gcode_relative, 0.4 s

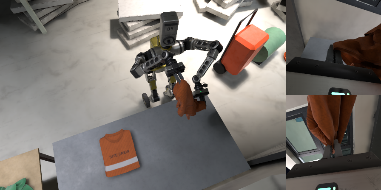R 575 -159 1514, 100 0 2, 0 100 0, 9. L 636 56 1141, 96 -12 -26, -13 -99 1, 3. Base. Camera 1018 -526 2430, -44 13 -89, 35 94 -4

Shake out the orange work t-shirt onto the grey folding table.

T1 G91 G1 X1.7 Y-39.6 Z-60.7 A-0.1 B9.8 C-0.3 S4.4
T2 G91 G1 X-14.5 Y39.8 Z73.4 A0.7 B4.5 C1.2 S0.0
